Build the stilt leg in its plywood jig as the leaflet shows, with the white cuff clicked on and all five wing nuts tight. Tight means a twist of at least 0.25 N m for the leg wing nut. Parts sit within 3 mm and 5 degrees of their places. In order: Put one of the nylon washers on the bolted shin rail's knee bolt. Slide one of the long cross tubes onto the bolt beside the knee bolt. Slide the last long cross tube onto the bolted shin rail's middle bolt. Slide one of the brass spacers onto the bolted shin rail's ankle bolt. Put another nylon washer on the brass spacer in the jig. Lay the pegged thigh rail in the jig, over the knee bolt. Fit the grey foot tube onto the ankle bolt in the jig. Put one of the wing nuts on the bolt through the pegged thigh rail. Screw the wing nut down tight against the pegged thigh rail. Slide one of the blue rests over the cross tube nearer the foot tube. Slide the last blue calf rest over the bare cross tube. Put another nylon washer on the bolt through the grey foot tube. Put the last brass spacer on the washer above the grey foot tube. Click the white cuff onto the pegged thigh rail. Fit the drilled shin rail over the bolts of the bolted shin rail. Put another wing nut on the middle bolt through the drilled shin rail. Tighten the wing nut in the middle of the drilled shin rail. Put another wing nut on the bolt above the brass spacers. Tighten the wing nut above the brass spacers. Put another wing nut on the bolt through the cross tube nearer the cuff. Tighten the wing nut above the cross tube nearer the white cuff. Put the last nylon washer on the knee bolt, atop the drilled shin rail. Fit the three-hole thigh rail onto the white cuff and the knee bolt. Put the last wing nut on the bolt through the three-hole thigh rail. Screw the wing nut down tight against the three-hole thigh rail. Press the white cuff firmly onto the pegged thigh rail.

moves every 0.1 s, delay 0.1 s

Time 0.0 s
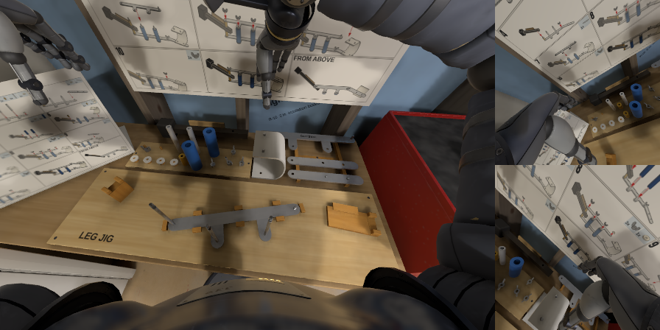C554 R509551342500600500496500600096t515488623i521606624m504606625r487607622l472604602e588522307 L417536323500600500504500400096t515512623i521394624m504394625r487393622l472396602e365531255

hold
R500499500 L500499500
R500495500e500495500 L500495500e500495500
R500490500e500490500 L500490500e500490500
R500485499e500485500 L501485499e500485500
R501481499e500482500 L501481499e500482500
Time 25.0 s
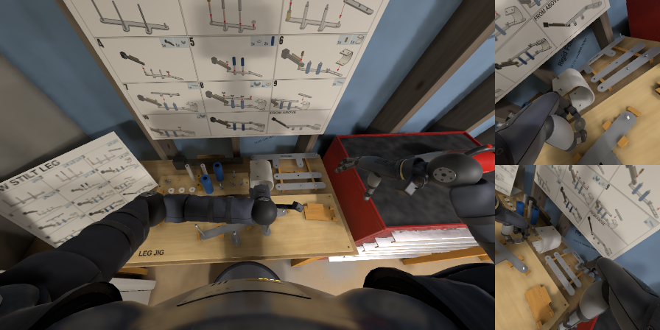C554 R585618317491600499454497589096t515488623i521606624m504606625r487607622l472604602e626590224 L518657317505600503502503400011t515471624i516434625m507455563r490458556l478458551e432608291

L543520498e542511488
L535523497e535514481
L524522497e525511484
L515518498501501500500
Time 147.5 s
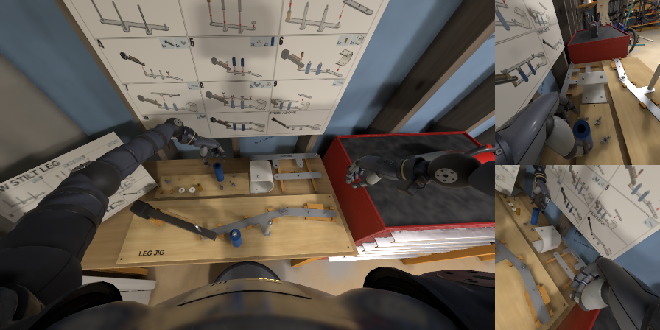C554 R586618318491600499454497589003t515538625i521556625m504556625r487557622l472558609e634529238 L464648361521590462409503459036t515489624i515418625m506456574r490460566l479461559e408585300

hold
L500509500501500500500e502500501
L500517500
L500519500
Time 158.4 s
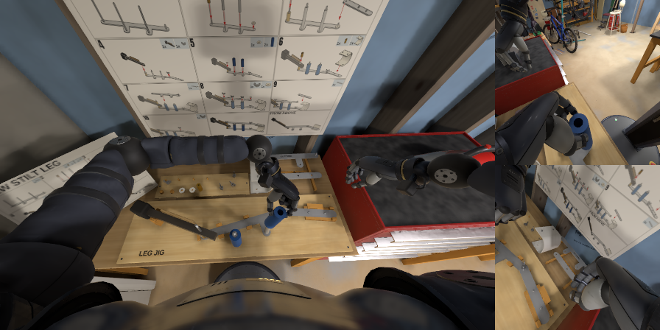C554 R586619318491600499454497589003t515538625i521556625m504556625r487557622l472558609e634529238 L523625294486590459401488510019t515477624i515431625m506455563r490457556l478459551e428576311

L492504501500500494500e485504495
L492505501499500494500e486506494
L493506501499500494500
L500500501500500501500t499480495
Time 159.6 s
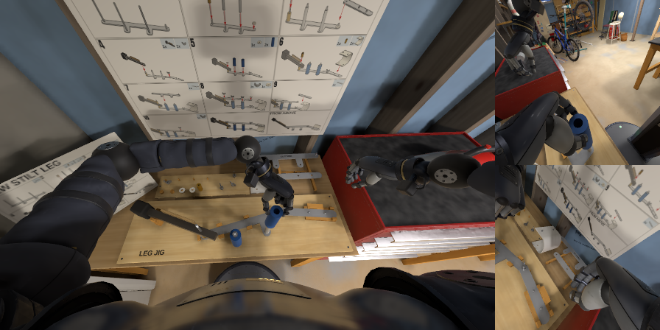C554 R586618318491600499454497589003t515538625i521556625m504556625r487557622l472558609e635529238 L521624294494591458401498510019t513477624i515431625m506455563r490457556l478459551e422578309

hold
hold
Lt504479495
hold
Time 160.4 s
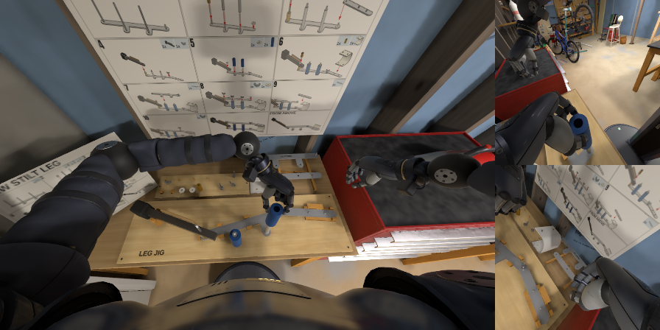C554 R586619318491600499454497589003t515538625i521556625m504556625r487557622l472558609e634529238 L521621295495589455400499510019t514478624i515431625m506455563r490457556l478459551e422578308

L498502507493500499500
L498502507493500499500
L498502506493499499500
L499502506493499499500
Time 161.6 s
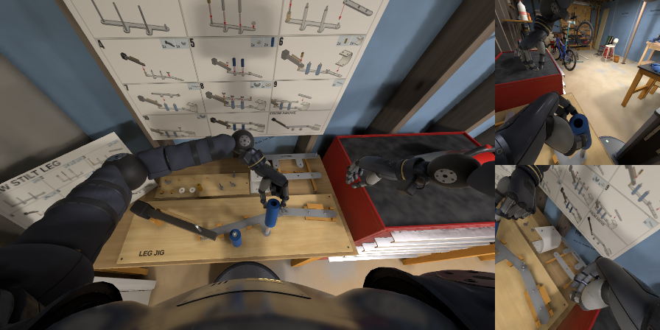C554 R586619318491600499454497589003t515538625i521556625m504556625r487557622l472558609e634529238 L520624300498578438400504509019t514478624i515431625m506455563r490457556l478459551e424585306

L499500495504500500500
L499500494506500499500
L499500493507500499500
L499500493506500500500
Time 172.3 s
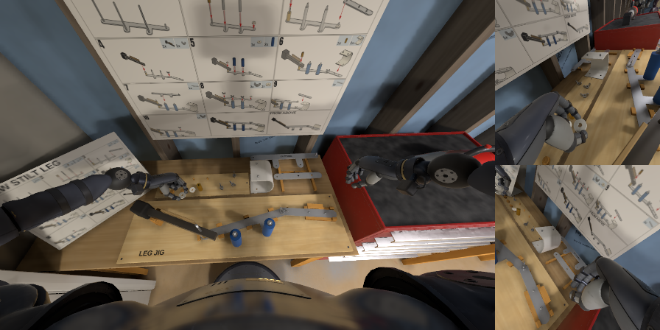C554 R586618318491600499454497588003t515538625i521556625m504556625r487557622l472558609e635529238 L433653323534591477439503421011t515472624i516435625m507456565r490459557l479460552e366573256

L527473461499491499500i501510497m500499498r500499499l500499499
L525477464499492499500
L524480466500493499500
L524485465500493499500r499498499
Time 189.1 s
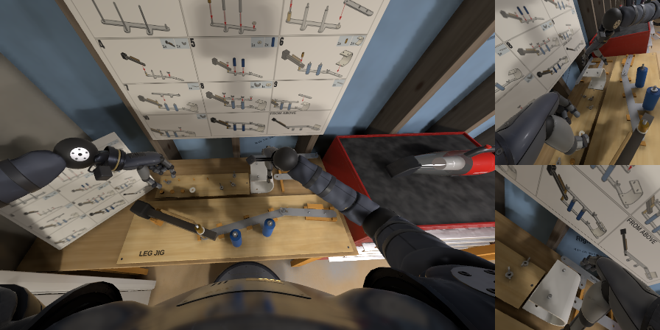C554 R518645353494600503495497600096t515477617i521617618m504617619r488618615l472613596e589612281 L431619321521597485432503426022t515479625i515427626m506457574r490460566l479460559e361558246

R496504502 L501499499
hold
hold
hold
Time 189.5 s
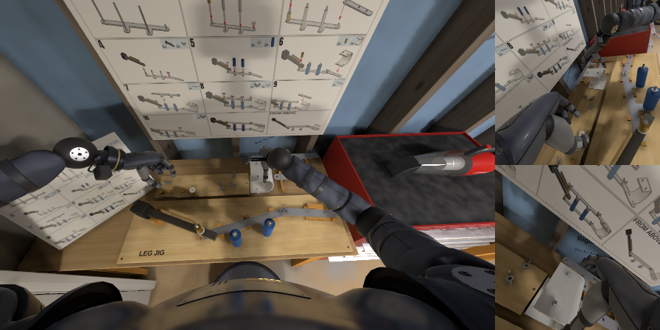C554 R516647355495600503496497600096t515477617i521617618m504617619r488618615l472613596e585613282 L431619321521597485432503426022t515479625i515427626m506457574r490460566l478461559e361558246

hold
hold
R501500499
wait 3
R500508500
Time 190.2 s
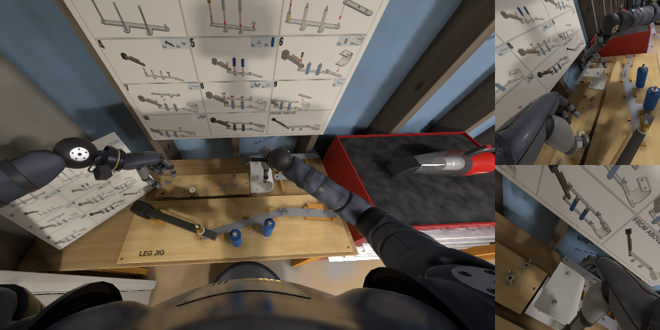C554 R516647354494600503496497600096t515477617i521617618m504617619r488618615l472613596e586614282 L431619321521597485432503426022t515479625i515427626m506457574r490460566l478461559e361558246

R500516500
R500518500
R500514500
R500508499
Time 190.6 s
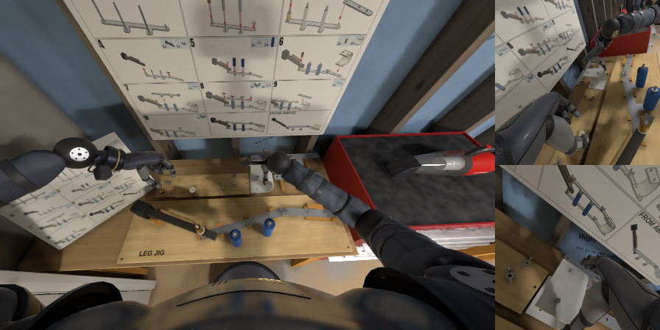C554 R516652355495600503496497600096t515477617i521617618m504617619r488618615l472613596e585615280 L431619321521597485432503426022t515479625i515427626m506457574r490460566l478461559e361558246

hold
R500500500 L500500500
hold
R500500500t500502502i500496503m500496503r500496503l500492506
Rt500505503i500495503m500495503r500495503l500489507
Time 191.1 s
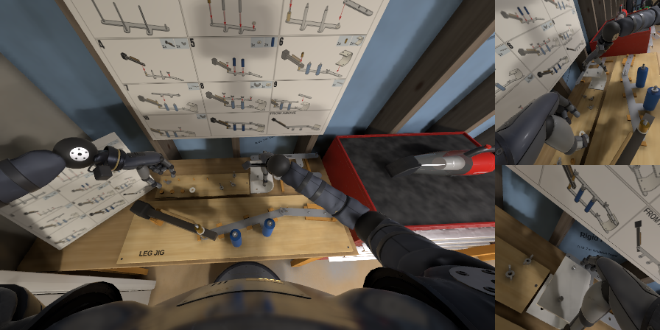C554 R516655354495600503496497600096t515477617i521617618m504617619r488618615l472612597e585615280 L431619321521597485432503426022t515479625i515427626m506457574r490460566l478461559e361558246

Ri500494503m500495503r500495503
Ri500494503m500495503r500494503
Rt500506503m500495503r500495503l499501500
Ri500501500m500495503r500496503
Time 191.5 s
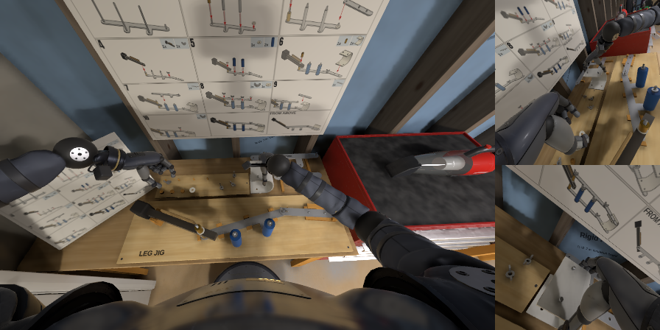C554 R516655354495600503496497600096t515482620i521610622m504610623r488611619l472602603e585615280 L431619321521597485432503426022t515479625i515427626m506457574r490460566l478461559e361558246

Rt500505502m500494501r500496502l500505497
Ri500497501m500498500r500494501l500502499
Rt500508502i500493502m500497500r500497501l500499500
Rt500514503i500491503m500496501r500499500l500499501
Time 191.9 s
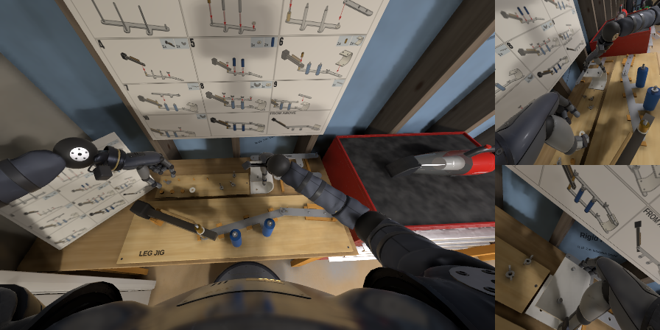C554 R516654354495600503496497600096t515485622i521609622m504608624r488607621l472605602e585615280 L431619321521597485432503426022t515479625i515427626m506457574r490460566l478461559e361558246

R500499500t500516503m500495501l500501500
R501490499500499500500l500503498
R503480499500497500500t499513503i500492503m500494501l501500500
R512476494500491500500t498511502m500493501r500497501l500498501
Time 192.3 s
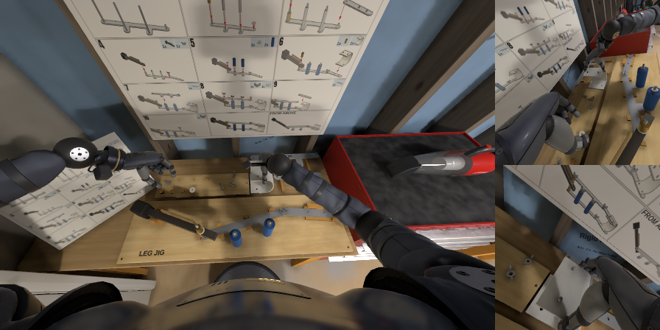C554 R517652354495600503494497600096t516488622i521609622m504609625r488609620l472604602e585615280 L431619321521597485432503426022t515479625i515427626m506457574r490460566l478461559e361558246

R523479487500485500500
R528484483500482500500l499501500
R528490483500482500500l500503498e542476487
R527494485500482500500
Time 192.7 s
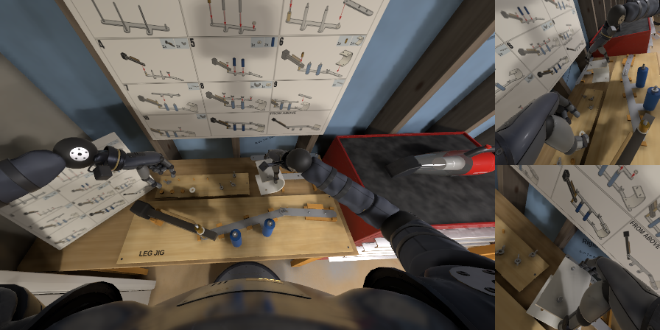C554 R526644349494600502473497596096t516488623i521609622m504609625r488609621l472604603e598609277 L431619321521597485432503426022t515479625i515427626m506457574r490460566l478461559e361558246

R525495486500481500500t498511502r501496501l500498501
R524497486499481500500
R524497486499482501500
R524498486500482501500
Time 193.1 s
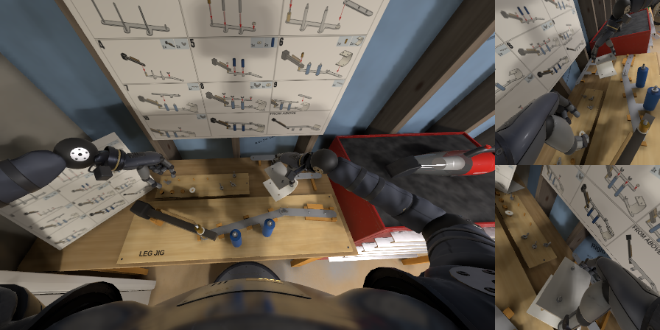C554 R537643342494600500447497585096t516488623i521610622m504609624r488609621l473599605e614598271 L431619321521597485432503426022t515479625i515427626m506457574r490460566l478461559e361558246

R524498486500482500500
R524498486500482500500t497511502i499491503
R523498487499482500500
R523499487499482500500
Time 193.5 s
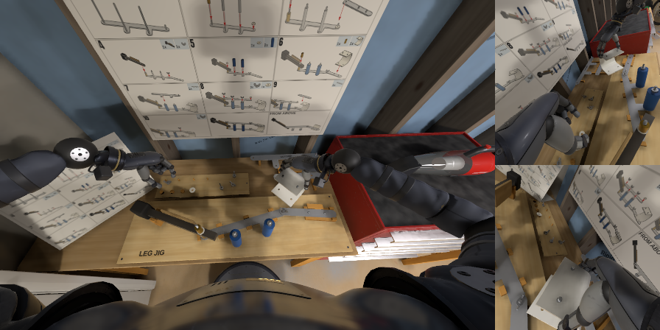C554 R547642336494600499426496567096t515488623i521609622m504609625r488609621l472599605e623587266 L431619321521597485432503426022t515479625i515427626m506457574r490460566l478461559e361558246

R523499486500482500500
R524499486500482500500
R525498486500481500500
R525499485500481500500
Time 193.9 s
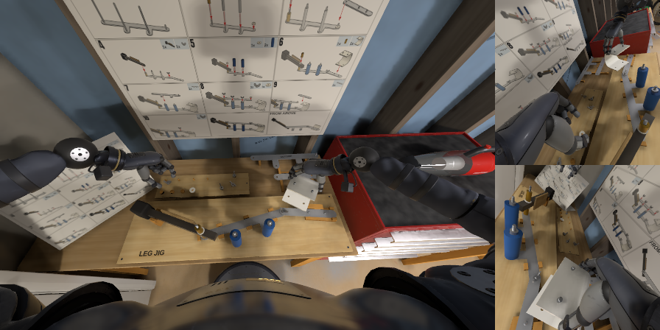C554 R557642330495600497411497545096t515488623i521609622m504609625r488609621l472599605e629579261 L431619321521597485432503426022t515479625i515427626m506457574r490460566l478461559e361558246

R526500484499482500500
R528501483499482500500
R528502483500482500500
R524506486500485500500
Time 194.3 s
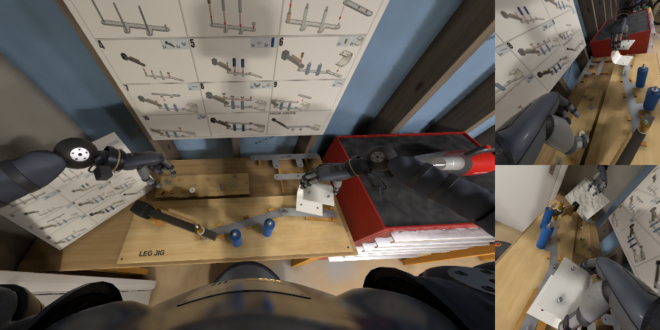C554 R569642323495600496402496519096t515488623i521609622m504609625r488609621l472600605e631575257 L431619321521597485432503426022t515479625i515427626m506457574r490460566l478461559e361558246

R517507490500490500500
R509505494500495500500
Rt497510502m501492501
hold
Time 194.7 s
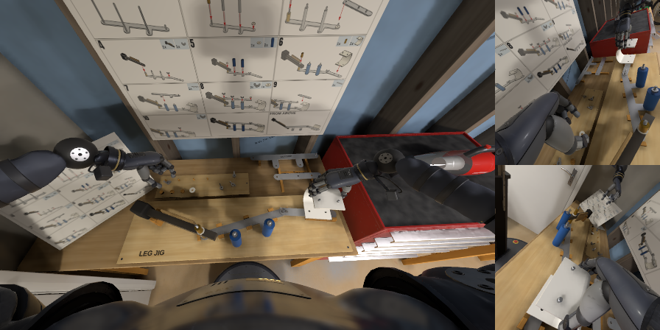C554 R575645319496600496400496506096t515488623i521609622m504609625r488609621l472600605e632573255 L431619321521597485432503426022t515479625i515427626m506457574r490460566l478461559e361558246

hold
hold
hold
R499499500t500511502i500493502m501494501r500496501
hold
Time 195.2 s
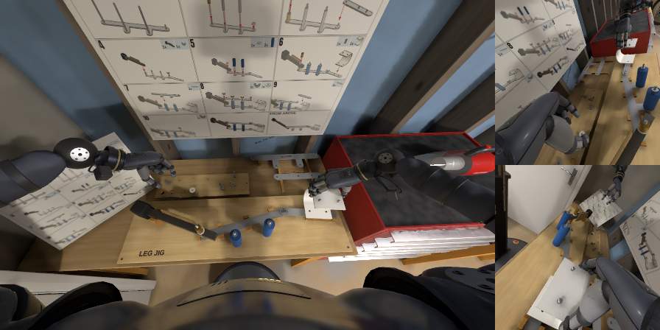C554 R575645319496600495400496506096t513487622i521609623m504608625r488608621l472600605e632573255 L431619321521597485432503426022t515479625i515427626m506457574r490460566l478461559e361558246

hold
hold
R500500500499500500500t498515502i499488503m500491501r500495502
R500502502498500500500t498517503i499487504m500490502
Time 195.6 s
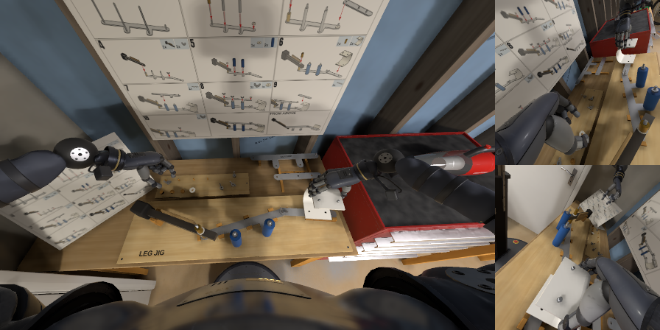C554 R575645319496600495400496506096t515488623i521609622m505609625r488609620l472600605e632573255 L431619321521597485432503426022t515479625i515427626m506457574r490460566l478461559e361558246

R501503502498500500500r500494502
R502503501r500493502
R502502501
R499501501
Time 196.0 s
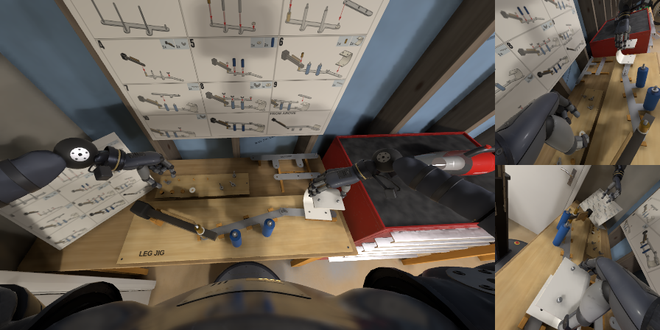C554 R576646320496600493400496506096t515487623i521609623m504608625r487608621l472600605e631575256 L431619321521597485432503426022t515479625i515427626m506457574r490460566l478461559e361558246

hold
R498500499
R498500498
R500501497
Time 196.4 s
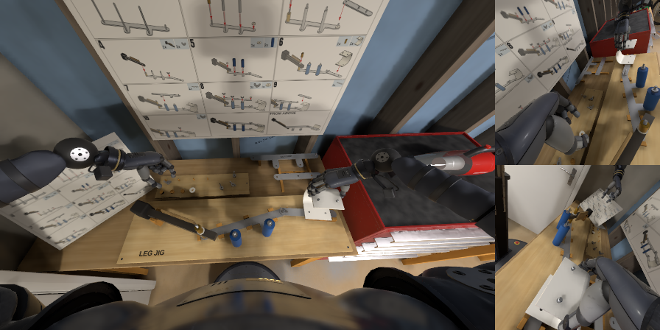C554 R575646320496600493400496506096t515487622i521609623m504608625r487608621l472600605e631575257 L431619321521597485432503426022t515479625i515427626m506457574r490460566l478461559e361558246

R502501498
R503501500
R502502501
R500502502
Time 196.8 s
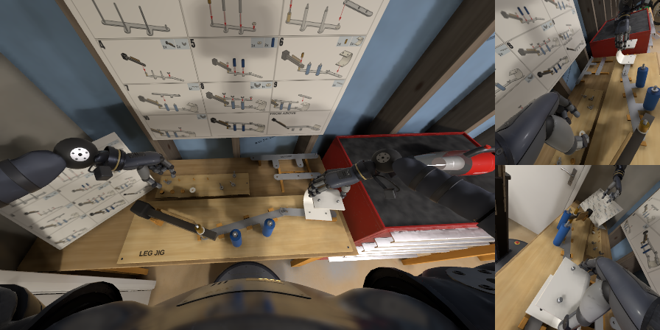C554 R576646320496600493400496506096t515487622i521609623m504608625r487608621l472600605e632575257 L431619321521597485432503426022t515479625i515427626m506457574r490460566l478461559e361558246

R499501501
R498502499
hold
R499503498t497518503r502494502
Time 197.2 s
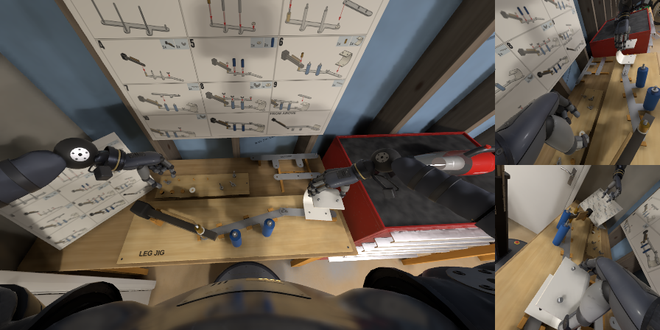C554 R575646320496600493400497506096t515487622i521609623m504608625r487608621l472600605e631576257 L431619321521597485432503426022t515479625i515427626m506457574r490460566l478461559e361558246

R500504499
R500499500
hold
hold
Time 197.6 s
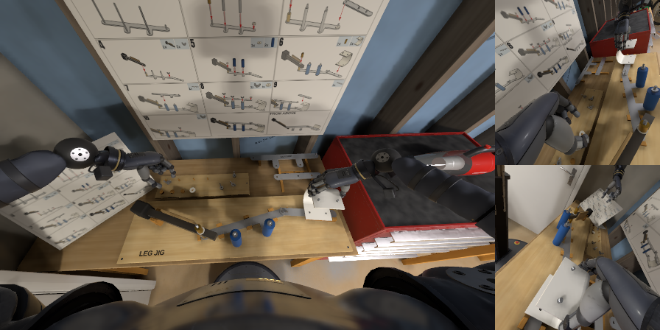C554 R576646320496600493400497506096t514487622i521608623m504608625r488608622l472600605e631575257 L431619321521597485432503426022t515479625i515427626m506457574r490460566l478461559e361558246

hold
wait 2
R500498500
R500496500
R500495501t499518503m500491501r500493501
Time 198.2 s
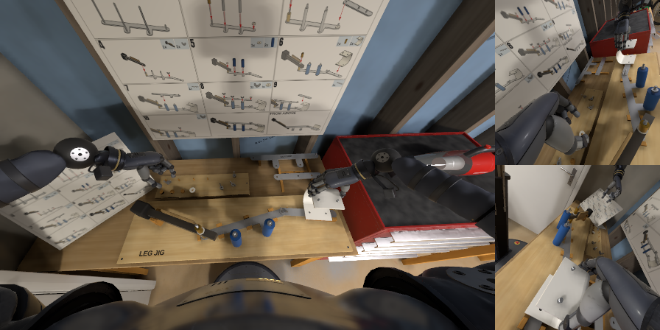C554 R575646320496600493400496506096t514487622i521608623m504608625r488608622l472600605e631575257 L431619321521597485432503426022t515479625i515427626m506457574r490460566l478461559e361558246

R500495500
R500496500
hold
hold
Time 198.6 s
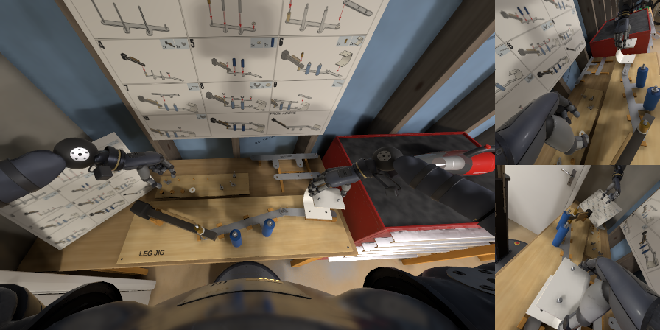C554 R575645320496600493400496506096t515487622i521608623m504608625r487607621l472600605e632575257 L431619321521597485432503426022t515479625i515427626m506457574r490460566l478461559e361558246

hold
R499500499
R499502499501500500500
R500504499
R502503499
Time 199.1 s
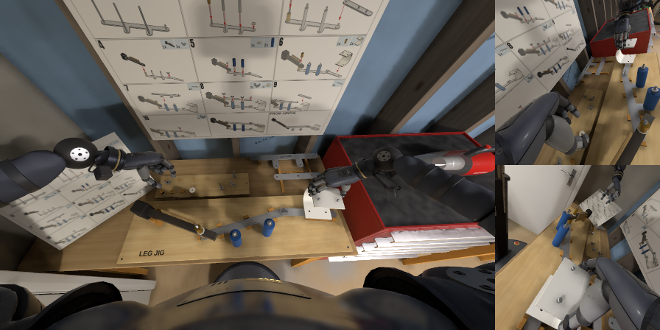C554 R575645320496600494400496506096t515487622i521608623m504608625r487607621l472600605e632575256 L431619321521597485432503426022t515479625i515427626m506457574r490460566l478461559e361558246

R501502500
R499501502
hold
R497500499
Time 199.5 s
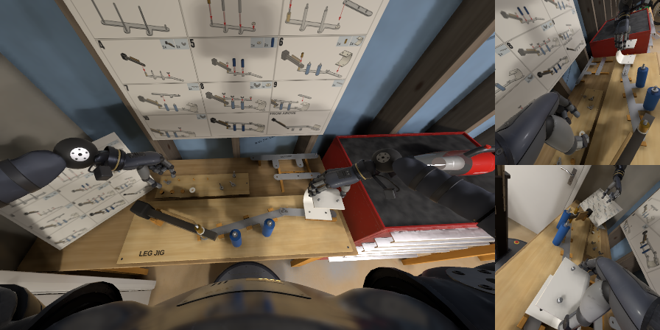C554 R575646320496600494400496506096t515487622i521608623m504608625r487607621l472600605e631575257 L431619321521597485432503426022t515479625i515427626m506457574r490460566l478461559e361558246

R498500497
R500501497
R501501498
R502501500
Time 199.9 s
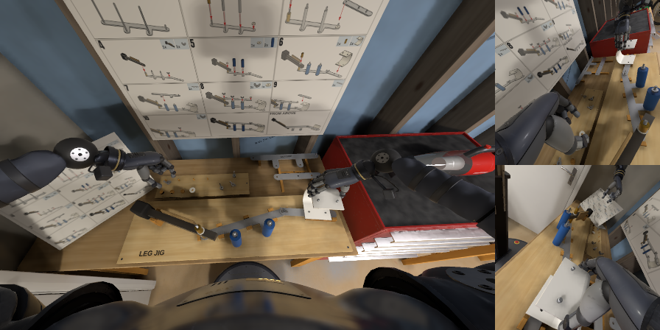C554 R575646320496600494400497506096t515487622i521608623m504608625r487608621l472600605e631575256 L431619321521597485432503426022t515479625i515427626m506457574r490460566l478461559e361558246

R502502502
R501502503
R499502501
R498502499
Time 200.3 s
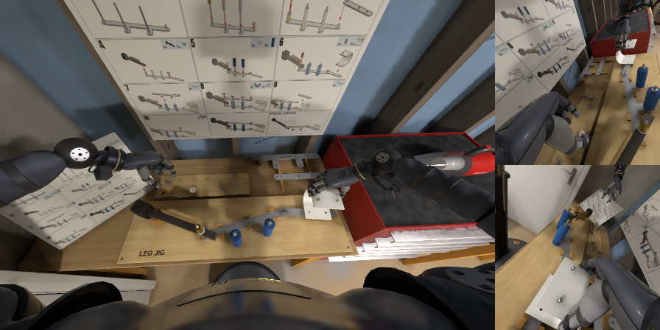C554 R575646320496600494400496506096t515487622i521609623m504608625r487608621l472600605e631575257 L431619321521597485432503426022t515479625i515427626m506457574r490460566l478461559e361558246

R499502498
R500499500500500500500
hold
hold
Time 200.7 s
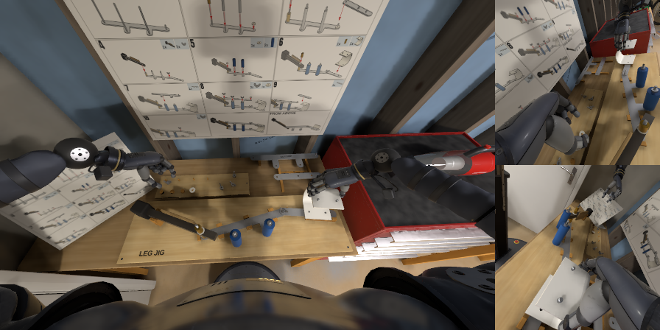C554 R575646320497600494400497506096t515487622i521608623m504608625r487608621l472600605e631576257 L431619321521597485432503426022t515479625i515427626m506457574r490460566l478461559e361558246

R500500500
hold
hold
R500498500
R500496500
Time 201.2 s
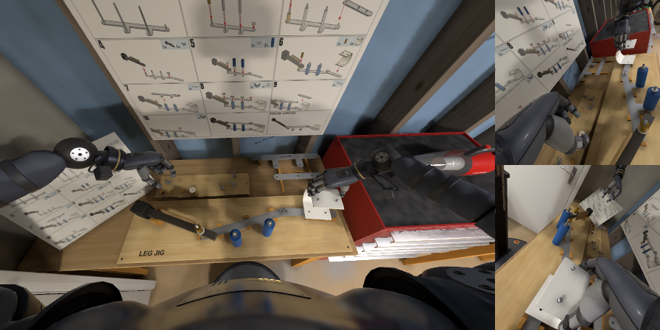C554 R575646320497600494400497506096t515487622i521608623m504608625r487607621l472600605e631576257 L431619321521597485432503426022t515479625i515427626m506457574r490460566l478461559e361558246

R500494500
R500494500
hold
hold
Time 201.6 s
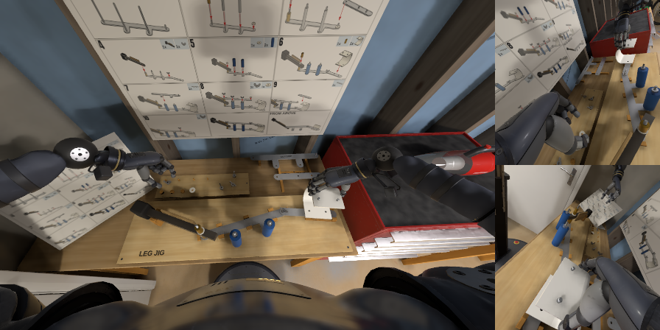C554 R575644320496600494400497506096t515487622i521608623m504608625r487608621l472600605e631575257 L431619321521597485432503426022t515479625i515427626m506457574r490460566l478461559e361558246

hold
R500500499
R501502498t498517503i500488503r501493502
R502504498500499500500
R503504499
